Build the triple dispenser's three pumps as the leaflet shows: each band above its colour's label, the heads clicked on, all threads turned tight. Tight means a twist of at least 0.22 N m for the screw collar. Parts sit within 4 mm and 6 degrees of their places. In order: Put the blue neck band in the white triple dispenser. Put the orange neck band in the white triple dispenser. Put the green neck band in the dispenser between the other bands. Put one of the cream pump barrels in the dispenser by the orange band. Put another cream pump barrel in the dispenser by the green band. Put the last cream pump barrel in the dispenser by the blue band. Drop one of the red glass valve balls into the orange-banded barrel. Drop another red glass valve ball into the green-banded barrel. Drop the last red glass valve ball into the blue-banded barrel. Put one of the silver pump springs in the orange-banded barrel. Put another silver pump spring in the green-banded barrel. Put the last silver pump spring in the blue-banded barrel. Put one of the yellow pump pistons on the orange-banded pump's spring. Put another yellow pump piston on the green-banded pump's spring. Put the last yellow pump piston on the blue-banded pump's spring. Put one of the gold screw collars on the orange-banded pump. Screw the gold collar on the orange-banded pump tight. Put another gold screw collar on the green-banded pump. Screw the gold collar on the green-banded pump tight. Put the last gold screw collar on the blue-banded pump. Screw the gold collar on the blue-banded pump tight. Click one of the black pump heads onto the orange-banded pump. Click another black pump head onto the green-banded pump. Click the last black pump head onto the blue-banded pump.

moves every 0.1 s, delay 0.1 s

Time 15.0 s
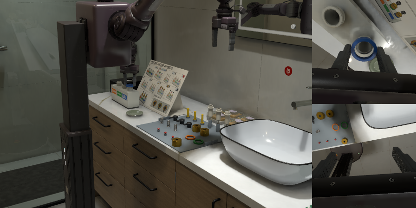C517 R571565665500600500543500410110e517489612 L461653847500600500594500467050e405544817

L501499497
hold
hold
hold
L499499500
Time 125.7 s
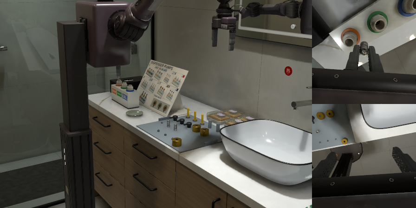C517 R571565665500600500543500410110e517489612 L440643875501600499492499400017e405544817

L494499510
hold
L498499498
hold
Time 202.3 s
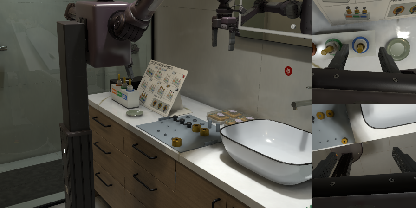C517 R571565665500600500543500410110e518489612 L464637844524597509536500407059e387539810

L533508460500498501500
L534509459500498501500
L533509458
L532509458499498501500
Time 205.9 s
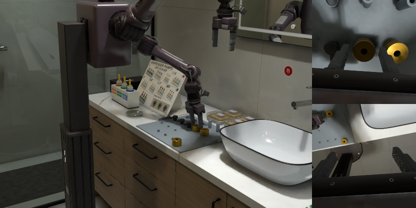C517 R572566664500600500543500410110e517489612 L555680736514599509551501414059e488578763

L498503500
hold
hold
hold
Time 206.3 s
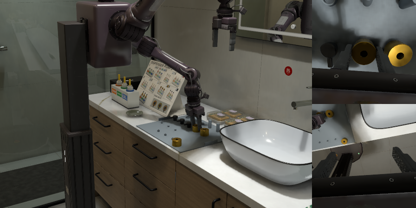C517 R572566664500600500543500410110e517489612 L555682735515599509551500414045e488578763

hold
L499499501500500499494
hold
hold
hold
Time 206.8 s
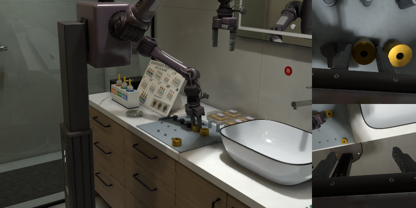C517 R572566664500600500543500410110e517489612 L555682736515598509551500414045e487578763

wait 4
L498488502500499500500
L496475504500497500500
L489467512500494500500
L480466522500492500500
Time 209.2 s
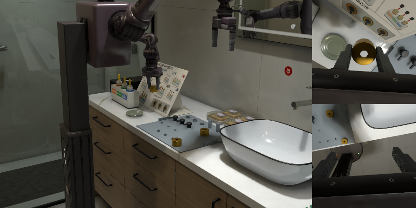C517 R571565665500600500543500410110e517489612 L495645811508599515590500456045e421554819

L465486541501491500500
L465486541501491500500
L465485541500492500500
L465486540500492500500
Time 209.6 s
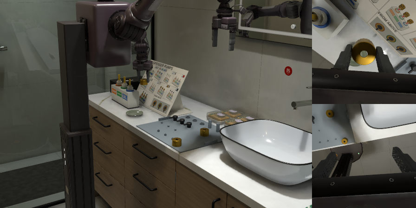C517 R571565665500600500543500410110e517489612 L480639830506598516595500468045e406547817

L465486540500491500500
L465486541500491500500
L465487540500491500500
L464489540501491500500
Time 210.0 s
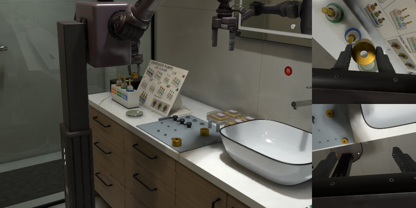C517 R571565665500600500543500410110e517488612 L464634848503599517598500481045e396542814

L464492541501492500500
L464496541500492500500
L465502540500491500500
L467505538501492500500
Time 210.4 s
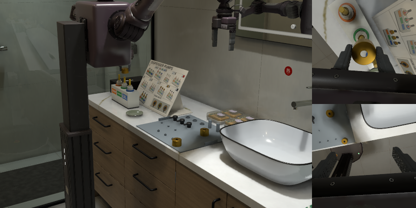C517 R571565665500600500543500410110e517488612 L449632867501599517600499494045e393540813

L474505529501494501500
L483504518501496500500
L492502508501498500500
L497499501
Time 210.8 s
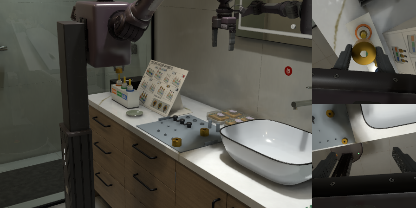C517 R571565665500600500543500410110e517489612 L441635877500598518600500501045e394541813

hold
hold
hold
hold
L500499498
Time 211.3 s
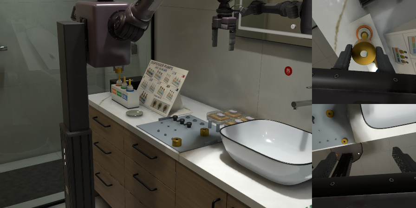C517 R571565665500600500543500410110e517489612 L441635877500598518600500501045e394541813

L501499497
hold
L500498497
hold
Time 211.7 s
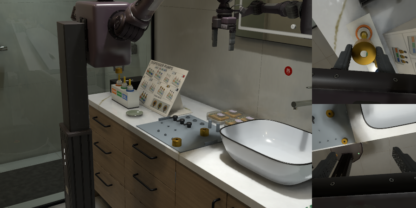C517 R571565665500600500543500410110e517489612 L441635877500598518600500501045e394541813

hold
L498501508
L498505515
L499512513
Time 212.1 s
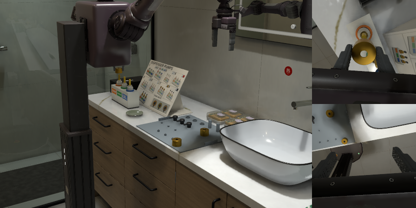C517 R571565665500600500543500410110e517489612 L441635878500598518600500501045e395541814

L500517508500500500500
L500517503
L499515499
L499511498
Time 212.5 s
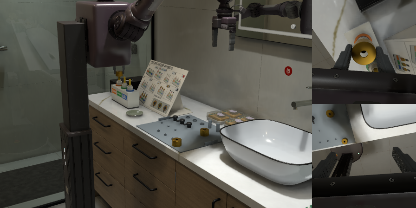C517 R572565665500600500543500410110e517489612 L441643883500599517600500501045e400546816

L499510498
L499513499
L500516499
L500514499
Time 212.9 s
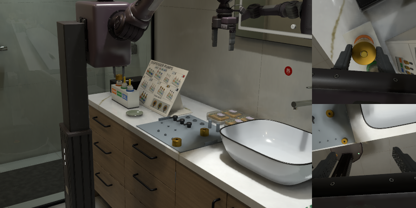C517 R571565665500600500543500410110e517489612 L441648883500598517600500501045e402547816

L500509499
L500504498
hold
hold
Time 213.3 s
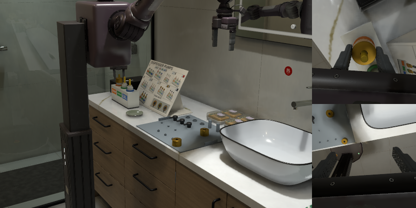C517 R571565664500600500543500410110e517488612 L441652883500598518600500501045e403549816

hold
L500501499500500500512
hold
hold
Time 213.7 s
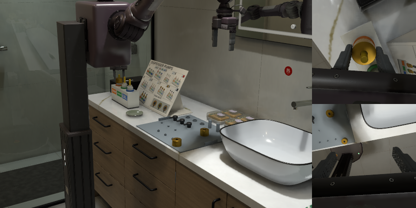C517 R571565665500600500543500410110e518488612 L441652883500598518600500501045e403549816

hold
L499499499499500500500
L499498498497500500500
L499498497495500500500
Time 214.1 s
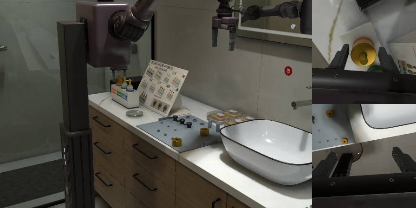C517 R571565665500600500543500410110e517489612 L441653883500599516600500501057e405550817

L499498497492500500500
L500499497490500499500
L500499498492500499500
L500498498494500500500
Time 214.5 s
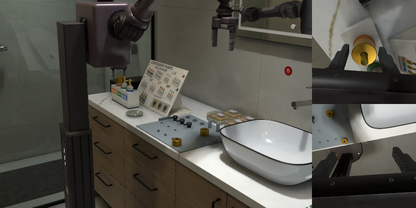C517 R571565665500600500543500410110e517489612 L441653883501600504600499501057e413554818

L499498497
hold
hold
hold
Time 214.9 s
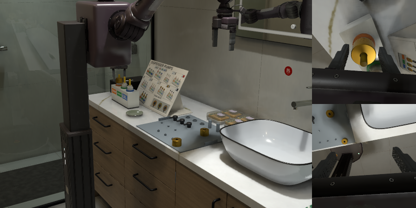C517 R572565665500600500543500410110e517489612 L441653883500600500600500501057e416555818

hold
hold
L501499498
hold
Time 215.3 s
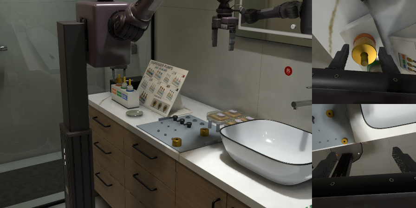C517 R571565665500600500543500410110e517489612 L441653882500600500600500501057e416555818

hold
hold
L499499498500479500500
L499499498500458500500
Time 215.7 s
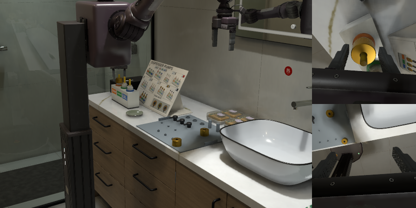C517 R571565665500600500543500410110e517489612 L441653882500600500599500514057e417555818

L499499497500451500500
L499498498500450500500
L499499498500450500500
L500499497500451500500
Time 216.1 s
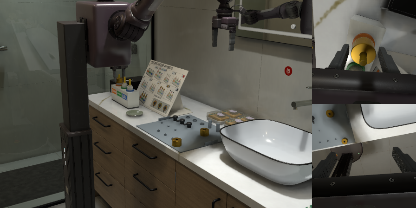C517 R571565665500600500543500410110e517489612 L441653882500600500569500572057e416556818

L499498498500451500500
L499499498500450500500
L500499497500450500500
L500499497500451500500
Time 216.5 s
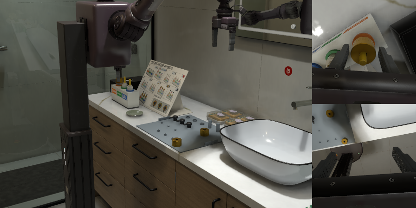C517 R571565665500600500543500410110e517489612 L441653882500600500491500600057e417559817

L499499498500451500500
L499498498500450500500
L499498497500451500500
L499499497500451500500
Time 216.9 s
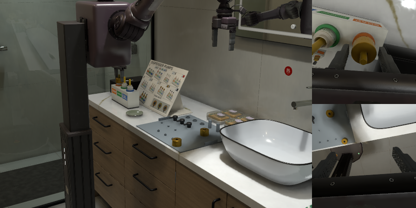C517 R571565665500600500543500410110e517489612 L441653882500600500425500566057e417560817

L499499498500450500500
L500498498500450500500
L500499497500451500500
L499499497500451500500
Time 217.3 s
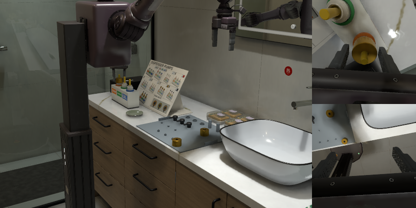C517 R571565665500600500543500410110e517489612 L441653882500600500400500505057e417562816

L499498498500450500500
L499498498501454500500
L500499497501472500500
hold
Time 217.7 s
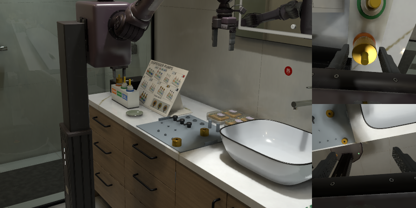C517 R571565665500600500543500410110e517489612 L441653882500600500420500440057e417563816

L500499498500499500500
L499498498500500500483
L499498498
hold
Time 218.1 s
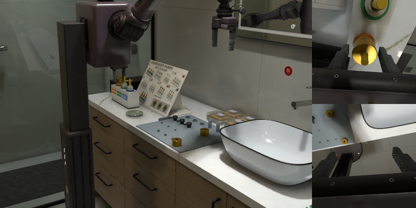C517 R572565665500600500543500410110e517489612 L441653882500600500422500437057e417563816

hold
hold
hold
L500499498500504500500
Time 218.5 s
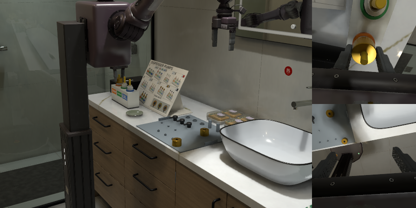C517 R571565665500600500543500410110e517489612 L441653882500600500422500438045e417563816

L500499498500522500494
L500499498500542500500e502494501
L500499498500551500500
L500499498500552500500
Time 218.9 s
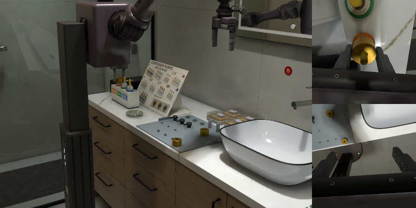C517 R571565665500600500543500410110e517489612 L441653882500600500401500486045e417562816

L500499498500552500500
L500499498500552500500
L500499498500552500500
L500499498500552500500
